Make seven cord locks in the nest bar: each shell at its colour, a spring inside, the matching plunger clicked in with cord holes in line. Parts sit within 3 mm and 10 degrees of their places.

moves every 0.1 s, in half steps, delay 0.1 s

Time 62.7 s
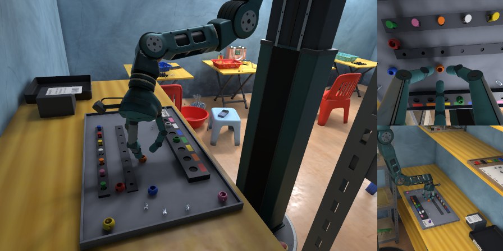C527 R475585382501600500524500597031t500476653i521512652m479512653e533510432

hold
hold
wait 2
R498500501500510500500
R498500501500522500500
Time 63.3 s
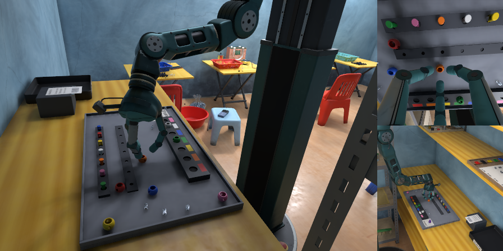C527 R475585383500600500526500597031t500476653i521512652m479512653e534510433

R499506498500536500500
R499514498500546500500
R499520498501538502500
R497522499499522503500t500503500i498499500m503499500
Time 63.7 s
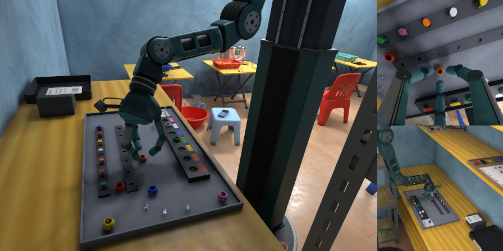C527 R474588382500600500552500585031t500476653i521512652m479512653e536511433

R500520500t500505500i496498500m504497500
R500512500500502500500t500505500
R500506500t500505500i496498500m505497500
Rt500505500i496497500m505497500
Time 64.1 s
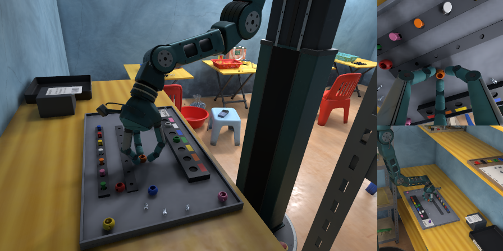C527 R474591382500600500555500583022t500481653i517510652m483510653e535511432

Rt500505500i496498500
Rt500500499i496497500m501500500
Rt500502499i498499499m503498498
Rt500508496i491495495m511494494
